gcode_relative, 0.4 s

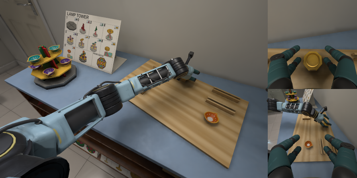R 544 -205 1037, 21 79 -57, 97 -26 0, 64, tips 19 -40 131, 19 40 131, -19 40 131, -19 -40 131. L 755 30 861, 79 -19 -58, -24 -97 0, 64, tips 19 40 131, 19 -40 131, -19 -40 131, -19 40 131. Base. Head 27 45. Camera 127 36 1295, 63 32 -71, 45 -89 0

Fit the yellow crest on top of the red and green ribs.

T1 G91 G1 X0.0 Y0.0 Z0.0 A0.0 B0.0 C0.0 S64.6
T2 G91 G1 X0.0 Y0.0 Z0.0 A0.0 B0.0 C0.0 S40.6
T2 M100 (thumb) 0.0 -12.8 0.0
T2 M100 (index) 0.0 12.7 0.0
T2 M100 (middle) 0.0 12.6 0.0
T2 M100 (ring) 0.0 -12.5 0.1
